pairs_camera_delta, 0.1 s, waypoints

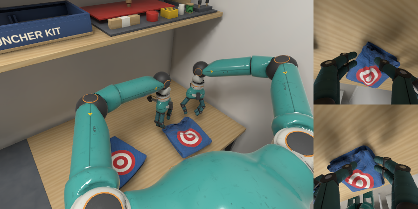R 177 37 970, -7 82 57, 99 -1 14, 40, tips 0 -29 145, 12 28 147, -12 28 146. L 41 79 904, 9 74 67, 54 -60 59, 40, tips 0 29 145, 12 -28 147, -12 -28 146. Base. Camera 738, 3 -76 -65

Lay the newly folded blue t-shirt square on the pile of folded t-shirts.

R: position x=+8 y=+11 z=-1 rotation rx=+1.6 ry=-8.9 rz=-5.6 grip=+1 thumb thumb_x=+0 thumb_y=+0 thumb_z=+0 index index_x=+0 index_y=+0 index_z=+0 middle middle_x=+0 middle_y=+0 middle_z=+0 | L: position x=+4 y=+12 z=+0 rotation rx=+1.6 ry=+7.1 rz=+8.4 grip=-1 thumb thumb_x=+0 thumb_y=+0 thumb_z=+0 index index_x=+0 index_y=+0 index_z=+0 middle middle_x=+0 middle_y=-1 middle_z=+0 | base forward=+0 left=+0 turn_left=+0.0
